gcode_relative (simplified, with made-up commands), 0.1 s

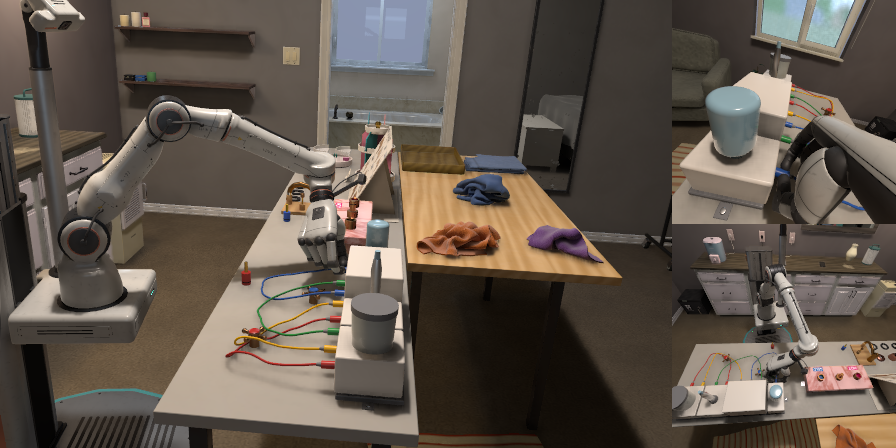R 707 -33 46, 34 -12 -93, -35 -94 0, 0, tips 23 51 154, 26 79 158, 9 64 89, -15 62 79, -32 59 72. Base. Camera 547 -1403 672, 9 94 -34, 100 -8 4

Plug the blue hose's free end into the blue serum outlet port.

G91 G1 X1.2 Y-0.3 Z0.1 A0.0 B0.1 C-0.3 S0.0
